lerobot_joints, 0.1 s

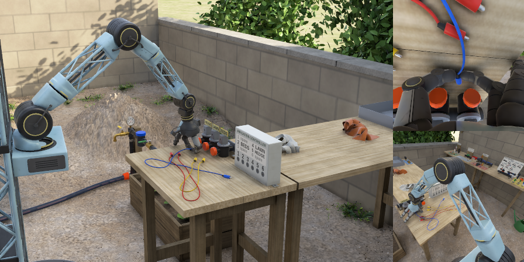R joints -7 46 10 97 -8 26 -83, 791 205 4, 18 11 -98, -24 97 7, 8, tips 0 -17 157, 30 120 161, 0 14 159, -30 120 161. Torso joints 459. Camera 84 -1986 883, 30 90 -32, 95 -32 0
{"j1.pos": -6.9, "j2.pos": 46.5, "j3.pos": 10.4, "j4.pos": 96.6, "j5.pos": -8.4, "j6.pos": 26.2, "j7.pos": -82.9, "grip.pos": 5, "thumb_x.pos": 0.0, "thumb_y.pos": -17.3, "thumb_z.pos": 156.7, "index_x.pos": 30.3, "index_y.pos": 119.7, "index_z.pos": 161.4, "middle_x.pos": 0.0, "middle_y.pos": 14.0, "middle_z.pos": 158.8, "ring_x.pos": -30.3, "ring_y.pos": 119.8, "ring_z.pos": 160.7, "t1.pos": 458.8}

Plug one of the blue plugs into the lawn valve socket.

{"j1.pos": -6.8, "j2.pos": 46.5, "j3.pos": 10.5, "j4.pos": 96.6, "j5.pos": -8.3, "j6.pos": 26.1, "j7.pos": -82.9, "grip.pos": 0, "thumb_x.pos": 0.0, "thumb_y.pos": -15.3, "thumb_z.pos": 156.7, "index_x.pos": 30.3, "index_y.pos": 111.7, "index_z.pos": 167.4, "middle_x.pos": 0.0, "middle_y.pos": 10.0, "middle_z.pos": 157.8, "ring_x.pos": -30.3, "ring_y.pos": 111.8, "ring_z.pos": 166.7, "t1.pos": 458.8}
